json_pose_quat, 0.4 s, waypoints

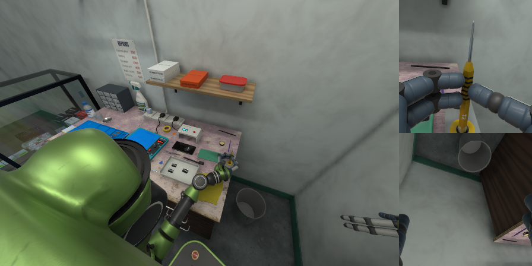R 552 -308 822, 30 36 -88, -72 69 4, 126, tips 0 -75 146, 12 74 147, -12 74 147. L 561 199 741, 99 13 0, 13 -99 0, 4, tips 0 11 130, 12 -10 130, -12 -10 130. Base. Head 39 43. Camera 97 51 1340, 57 46 -68, 63 -78 0
{"right": {"position": [0.552, -0.308, 0.822], "rotation": [0.214, -0.378, 0.894, 0.112], "gripper": 0.126, "thumb": [0.000, -0.075, 0.146], "index": [0.012, 0.074, 0.147], "middle": [-0.012, 0.074, 0.147]}, "left": {"position": [0.561, 0.199, 0.741], "rotation": [0.046, -0.705, -0.049, -0.706], "gripper": 0.004, "thumb": [0.000, 0.011, 0.130], "index": [0.012, -0.010, 0.130], "middle": [-0.012, -0.010, 0.130]}, "base": [0.000, 0.000, 0.000], "head": [0.675, 0.749]}

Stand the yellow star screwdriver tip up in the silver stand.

{"right": {"position": [0.553, -0.307, 0.822]}, "left": {"position": [0.561, 0.199, 0.720], "gripper": 0.000, "thumb": [0.000, 0.009, 0.129], "index": [0.012, -0.007, 0.129], "middle": [-0.012, -0.007, 0.129]}}
